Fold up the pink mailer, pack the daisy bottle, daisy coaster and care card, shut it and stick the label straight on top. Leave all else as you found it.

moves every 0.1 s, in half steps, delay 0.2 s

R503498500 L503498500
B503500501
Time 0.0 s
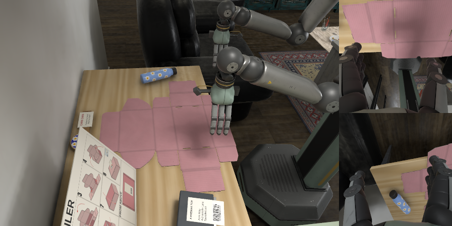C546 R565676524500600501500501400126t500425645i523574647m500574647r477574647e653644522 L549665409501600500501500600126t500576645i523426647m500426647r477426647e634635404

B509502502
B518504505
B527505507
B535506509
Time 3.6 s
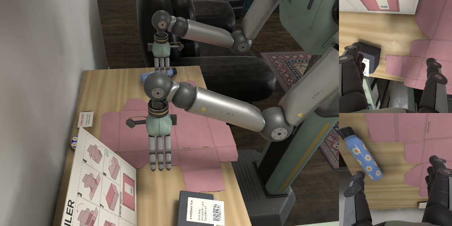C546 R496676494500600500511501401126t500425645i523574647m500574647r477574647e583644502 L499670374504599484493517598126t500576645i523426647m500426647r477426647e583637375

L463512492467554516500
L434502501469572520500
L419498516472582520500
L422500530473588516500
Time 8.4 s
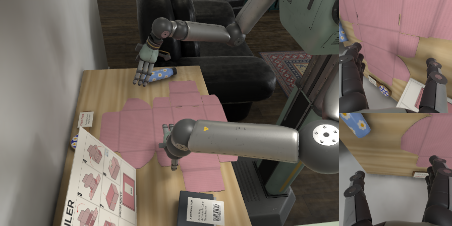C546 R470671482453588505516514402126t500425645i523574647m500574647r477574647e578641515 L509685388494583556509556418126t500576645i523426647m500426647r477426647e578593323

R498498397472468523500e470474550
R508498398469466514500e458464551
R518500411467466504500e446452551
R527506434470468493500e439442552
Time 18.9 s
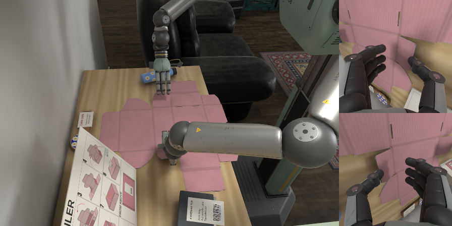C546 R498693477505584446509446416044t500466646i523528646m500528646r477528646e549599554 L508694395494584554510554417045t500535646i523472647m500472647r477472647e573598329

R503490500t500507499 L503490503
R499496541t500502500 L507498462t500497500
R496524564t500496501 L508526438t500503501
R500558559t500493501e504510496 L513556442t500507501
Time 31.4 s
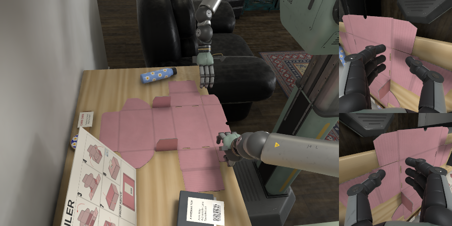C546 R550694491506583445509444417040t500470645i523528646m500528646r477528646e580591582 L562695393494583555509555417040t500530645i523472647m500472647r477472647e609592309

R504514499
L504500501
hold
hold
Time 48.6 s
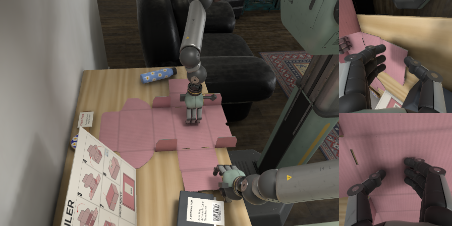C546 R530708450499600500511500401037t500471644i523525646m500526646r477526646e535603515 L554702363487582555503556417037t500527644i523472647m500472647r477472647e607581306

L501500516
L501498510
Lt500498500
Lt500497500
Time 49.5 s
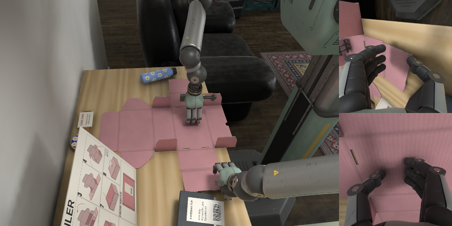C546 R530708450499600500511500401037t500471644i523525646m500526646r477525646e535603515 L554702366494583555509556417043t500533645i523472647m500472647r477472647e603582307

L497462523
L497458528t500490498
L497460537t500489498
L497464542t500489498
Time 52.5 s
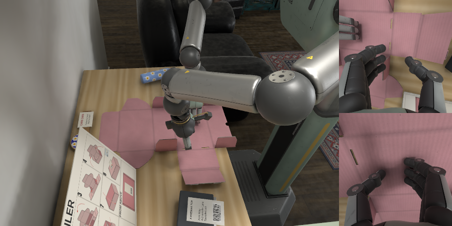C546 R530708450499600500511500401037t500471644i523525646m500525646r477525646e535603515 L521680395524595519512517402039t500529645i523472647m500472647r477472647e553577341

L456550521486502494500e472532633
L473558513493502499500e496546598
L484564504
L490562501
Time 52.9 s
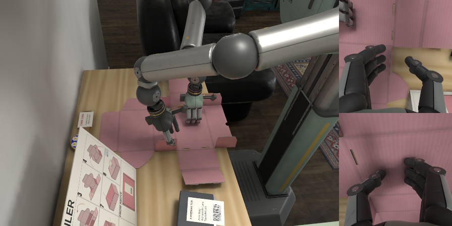C546 R530708450499600500511500401037t500471644i523525646m500526646r477526646e535603515 L508688402534594504510501401039t500529645i523472647m500472647r477472647e540579374

L493540501
hold
L500500500
hold
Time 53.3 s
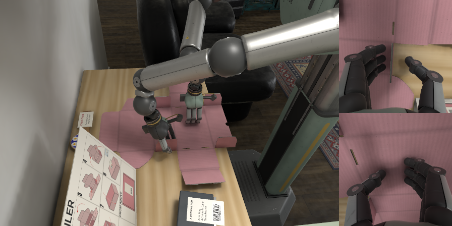C546 R530708450499600500511500401037t500471644i523525646m500526646r477526646e535603515 L506700402535594503510500400039t500529645i523472647m500472647r477472647e542590389

Lt500498500i500501500m500501500r500501500
Lt500495500i500505500m500505500r500505500
hold
Lt500495500i500505500m500505500r500505500
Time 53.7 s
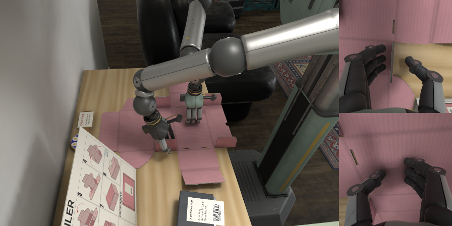C546 R530708450499600500511500401037t500471644i523525646m500526646r477526646e535603515 L505700402535594503510500400039t500529645i523472647m500472647r477472647e542590389

Lt500495500i500505500m500505500r500505500
Lt500495500i500505500m500505500r500505500
Lt500495500i500505500m500505500r500505500
Lt500495500i500505500m500505500r500505500
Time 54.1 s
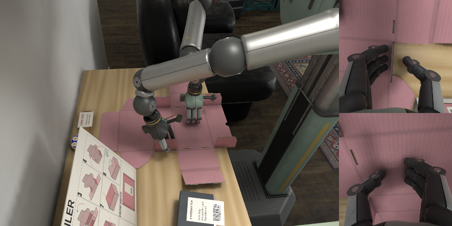C546 R530708450499600500511500401037t500471644i523525646m500526646r477526646e535603515 L505700403534594503510500400028t500523645i523478647m500478647r477478646e542590389

Lt500495500i500505500m500505500r500505500
Lt500495500i500505500m500505500r500505500
Lt500495500i500505500m500505500r500505500
Lt500495500i500505500m500505500r500505500
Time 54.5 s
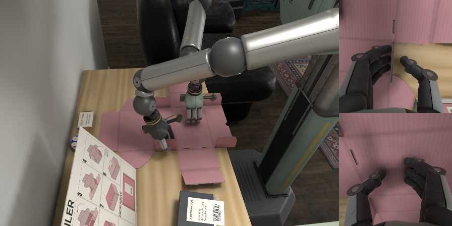C546 R530708450499600500511500401037t500471644i523525646m500526646r477526646e535603515 L505700402534594503510500400016t500518645i523484647m500484647r477484647e542590389

Lt500495500i500505500m500505500r500505500
Lt500495500i500505500m500505500r500505500
Lt500495500i500505500m500505500r500505500
Lt500495500i500505500m500505500r500505500
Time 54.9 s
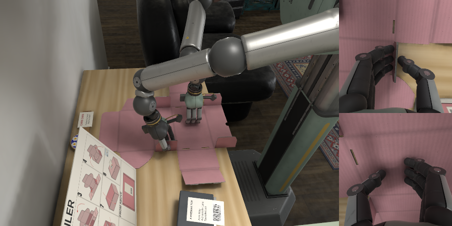C546 R530708450499600500511500401037t500471644i523525646m500526646r477526646e535603515 L505700402534594503510500400007t500513645i523489647m500489647r477488647e542590389

Lt500497498i500501499m500501499r500502499
Lt500491495i500503497m500504497r500505497
Lt500485491i500506496m500507496r500508495
Lt500484492i500507497m500508497r500509496
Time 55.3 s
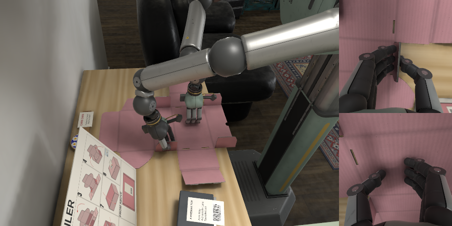C546 R530708450499600500511500401037t500471644i523525646m500526646r477526646e535603515 L505700403534594503510500400000t500510646i523493647m500492647r477492648e542590389

Li500507497
Lm500508496
hold
Lr500509496
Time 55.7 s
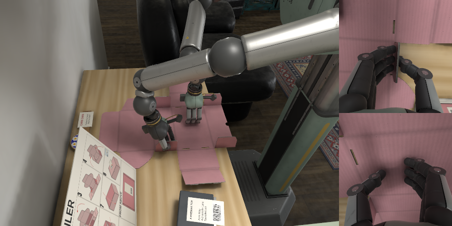C546 R530708450499600500511500401037t500471644i523525646m500526646r477526646e535603515 L505700403534594503510500400000t500508644i523493646m500493646r477492646e542590389

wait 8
L504500499
L516502499499498510500
L518496501497500520500
L518490504499502527500e515490385
L523490506499500533500
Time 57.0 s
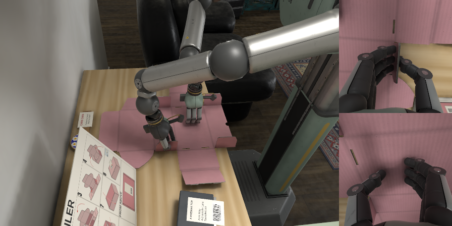C546 R530708450500600500511500401037t500471644i523526646m500526646r477526646e535603515 L506700403529596502510499401000t500508644i523493645m500493646r477492646e542589383

L524490504499500535500
L525488506497500537500
L528490506497500537500
L528492506499500535500
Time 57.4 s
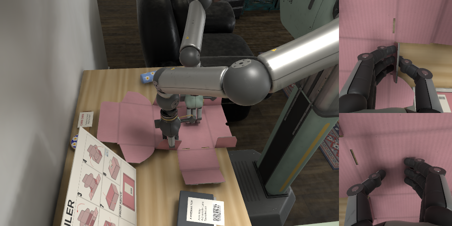C546 R530708450499600500511500401037t500471644i523525646m500526646r477525646e535603515 L509698403505600500510500400000t500508644i523493645m500493646r477492646e546586360

L528494506497500537500
L528496506497500537500
L533496504497500534500
L538498504499500530500
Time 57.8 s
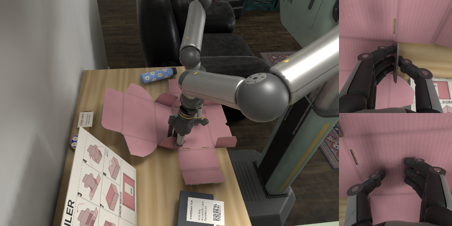C546 R530708450500600500511500401037t500471644i523525646m500525646r477525646e535603515 L513697404481598497510499401000t500509644i523493646m500493646r477492646e552586348

L544502507500502523500
L544506507500502511500
L544512507
L544520507
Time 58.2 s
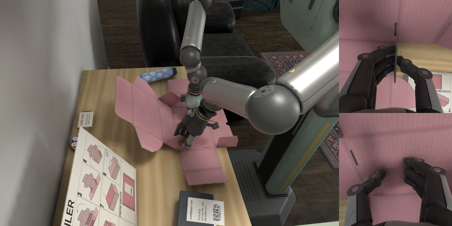C546 R531708450500600500512500401037t500471644i523525646m500526646r477526646e535603515 L520697404458591496510500400000t500509644i523492646m500493646r477494646e556590342

L541524507
L535528504
L528528503
L513512501
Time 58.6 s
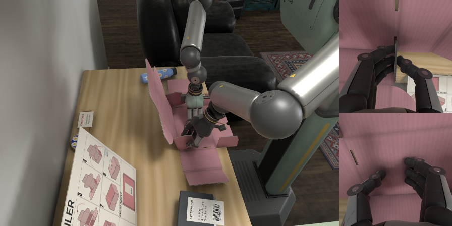C546 R531708450500600500512500401037t500471644i523525646m500526646r477526646e535603515 L527700405457590496510500400000t500509644i523492646m500493645r477494645e558593342

L497498500
L484486499
L473480499
L466480500e487482507
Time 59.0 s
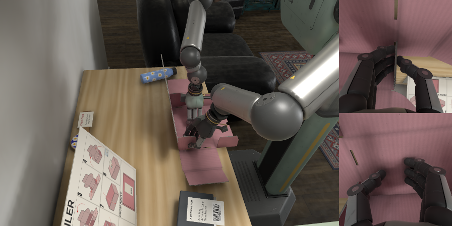C546 R531708450500600500512500401037t500471644i523525646m500526646r477526646e535603515 L528701405457590496510500400000t500509644i523492646m500493645r477493646e559594342

L465484499
L463488500499500499500
L466492500499500493500
L469496500500500480500
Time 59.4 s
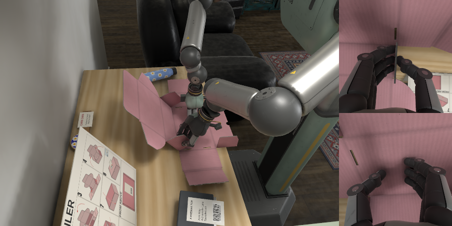C546 R531708450500600500512500401037t500471644i523525646m500526646r477526646e535603515 L522697404458591496510500400000t500509644i523493646m500493645r477494646e557590342

L476496499503500475500t500485492m500507498r500506497
L486498500501500484500
hold
hold
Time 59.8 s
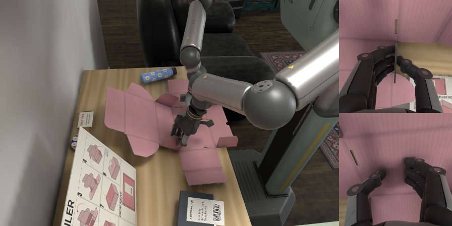C546 R531708450500600500511500401037t500471644i523525646m500526646r477526646e535603515 L515697404472596497510500401000t500509644i523493646m500493646r477494646e555589345

Lt500486493i500507498m500506498
Lt500494497i500503499m500503499r500503499
Lt500501500i500500499m500500499r500499500
L499498501500500500500i500499500m500499500
Lr500499500
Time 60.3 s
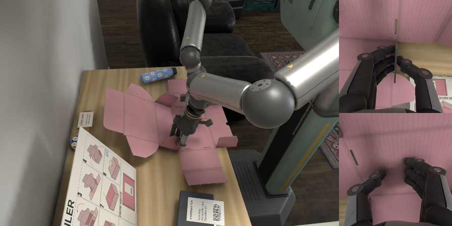C546 R531708450500600500511500401037t500471644i523525646m500526646r477526646e535603515 L515697404473596497510500400000t500509645i523492646m500493646r477493646e554588345

Lt500500499i500499500m500499500r500499500
Lt500501500i500498500m500498500r500498500
Lt500506500i500494500m500494500r500494500
Lt500511500i500490500m500490500r500490500
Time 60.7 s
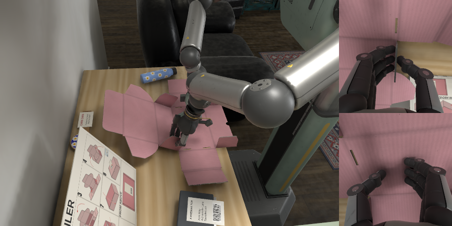C546 R531708450500600500511500401037t500471644i523525646m500526646r477526646e535603515 L515696404473596497510500401002t500511645i523491646m500491646r477492646e554588345

Lt500512500i500488501m500488501r500488501
Li500492501
Lt500505500m500495500
Lt500502500
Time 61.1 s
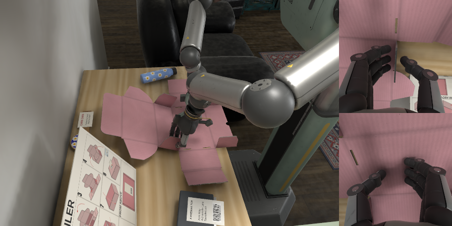C546 R531708450500600500511500401037t500471644i523525646m500526646r477526646e535603515 L515696404473596497510500400021t500521645i523481646m500481647r477482646e554588345

Li500499500
Lr500499500
Le510514493
Le524538487
Le534552486
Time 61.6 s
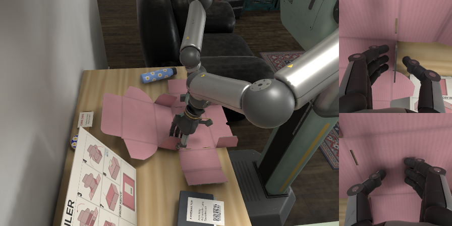C546 R531708450500600500511500401037t500471644i523525646m500526646r477526646e535603515 L515696404473596497510500400027t500524645i523478647m500478646r477479647e554588345

L499500501e537556489
Le538556493
Le537554497
L500498503e537552500
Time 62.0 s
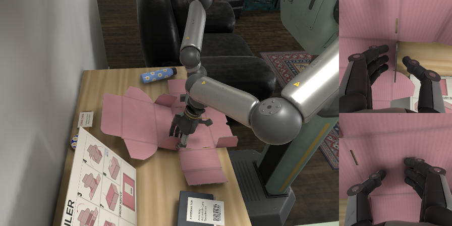C546 R531708450500600500511500401037t500471644i523525646m500526646r477526646e535603515 L515696404473596497510500400027t500524645i523478647m500478646r477478647e561598343

Le538552504
L499500501e540552508
Le540552511
Le538550516
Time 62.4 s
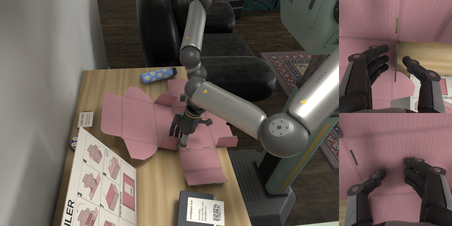C546 R531708450500600500511500401037t500471644i523525646m500526646r477526646e535603515 L515696404473596497510500400027t500524645i523478647m500478646r477478647e569610343

L497498503e550564524
L503502500500500500500e547556527
L499498501e541546527
L499500501e541546532
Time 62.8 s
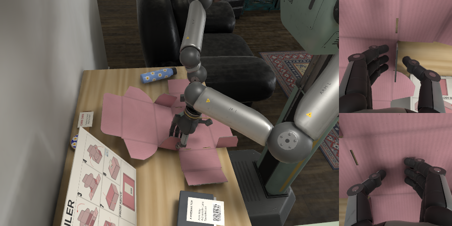C546 R531708450500600500511500401037t500471644i523525646m500526646r477526646e535603515 L515696404473596497510500400027t500524645i523478647m500478646r477478647e578621346

Le540544537
Le537542540
L499500501e538540544
L499500501499500501500e540538545
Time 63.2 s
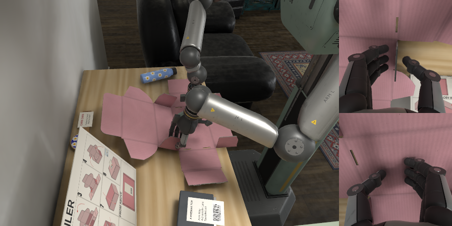C546 R531708450500600500511500401037t500471644i523525646m500526646r477526646e535603515 L515696404473596498509500400027t500524645i523478647m500478646r477478647e586631354

Le538532544
Le537530545
L500498500e535526544
Le534522540
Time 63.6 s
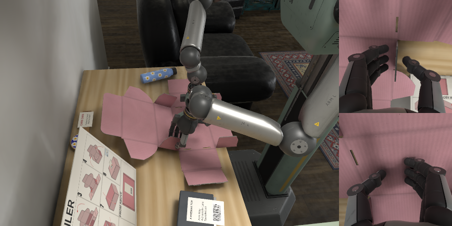C546 R531708450500600500511500401037t500471644i523525646m500526646r477526646e535603515 L515697404473596497509500400027t500524645i523478647m500478646r477478647e595639364

Le534516534
Le528512525
L500494500
L501480501
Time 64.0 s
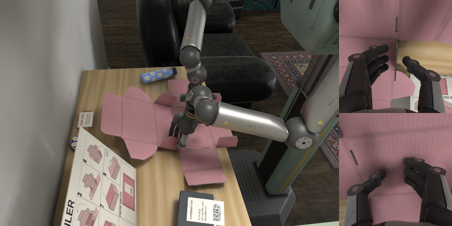C546 R531708450500600500511500401037t500471644i523525646m500526646r477526646e535603515 L515697404473596497509500400027t500524645i523478647m500478646r477478647e603644373

L514450506500498503500e535516595
L537432506e564518623
L566446504497498508500e585510565
L578466504496498516500e590508469
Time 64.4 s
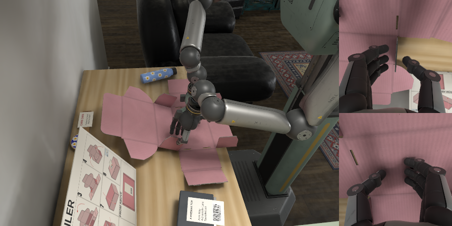C546 R531708450500600500511500401037t500471644i523525646m500526646r477526646e535603515 L518689404472596498510501400027t500524645i523478647m500478646r477478647e608647385

L574488503497498517500e575502405
L564500504499500516500e542486364
L558504507499500513500e503470336
L551504508500500511500e469454339
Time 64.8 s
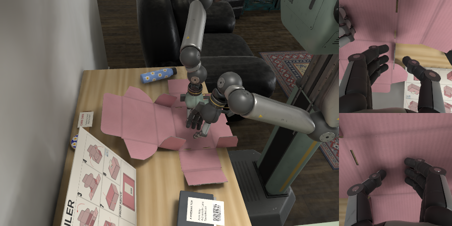C546 R531708450499600500511500401037t500472644i523526646m500526646r477527646e535603515 L531683406463593495511499401027t500524645i523478647m500478646r477478647e626648384

L545504508501500510500e442442357
L541506507501500507500e421432381
L542508506501500507500e405424402
L542508503501500507500e398424429
